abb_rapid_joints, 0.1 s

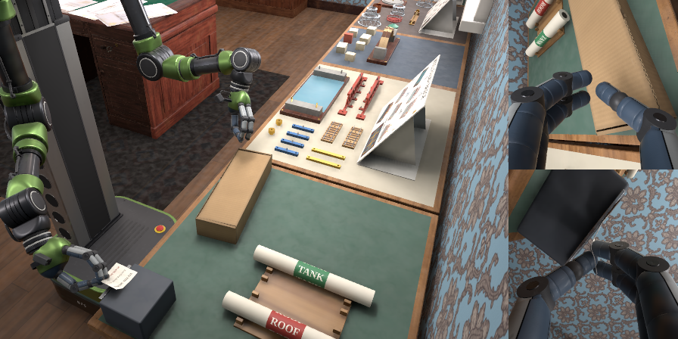R joints 45 -9 98 21 -42 -86, 518 -472 94, 97 12 -23, 8 69 72, 0, tips 0 -5 144, 12 6 146, -12 7 146. L joints 3 10 98 25 -112 -32, 578 105 143, 46 -67 -58, -65 19 -73, 4, tips 0 11 146, 12 -10 146, -12 -10 147. Torso joints 633. Base. Camera 1054 -827 843, -33 71 -62, 90 43 2
T_ROB_R: MoveAbsJ [45.2,-8.7,97.8,21.1,-41.8,-86.1], vmax, fine, tool0;
T_ROB_R: g_MoveTo 0.0;
T_ROB_R: Set_thumb [0.0,-4.6,144.3];
T_ROB_R: Set_index [11.5,6.0,146.5];
T_ROB_R: Set_middle [-11.5,6.7,145.6];
T_ROB_L: MoveAbsJ [2.7,10.1,98.3,24.7,-111.6,-31.8], vmax, fine, tool0;
T_ROB_L: g_MoveTo 3.9;
T_ROB_L: Set_thumb [0.0,11.2,145.6];
T_ROB_L: Set_index [11.5,-9.9,146.4];
T_ROB_L: Set_middle [-11.5,-9.7,146.5];
Set_torso [633.2];
Set_base [0.0,0.0,0.0];

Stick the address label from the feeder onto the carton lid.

T_ROB_R: MoveAbsJ [42.6,-10.9,99.6,14.5,-33.1,-88.6], vmax, fine, tool0;
T_ROB_R: Set_thumb [0.0,22.5,126.3];
T_ROB_R: Set_index [11.5,-18.8,132.7];
T_ROB_R: Set_middle [-11.5,-15.3,132.9];
T_ROB_L: g_MoveTo 4.2;
T_ROB_L: Set_thumb [0.0,11.5,145.7];
T_ROB_L: Set_index [11.5,-9.3,146.8];
T_ROB_L: Set_middle [-11.5,-9.5,146.4];
Set_base [-0.1,-0.1,0.0];
